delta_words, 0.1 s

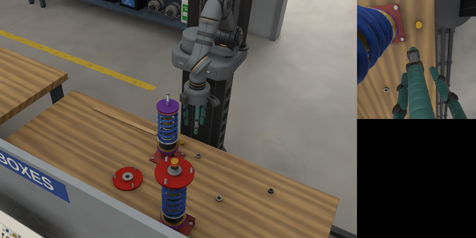R 90 988 1123, 0 100 0, -9 0 100, 59. Base. Camera 1159, 2 65 76, 100 -2 0

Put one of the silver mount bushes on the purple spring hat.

R right 12 down 54 near 10 tipnear 1 close 15
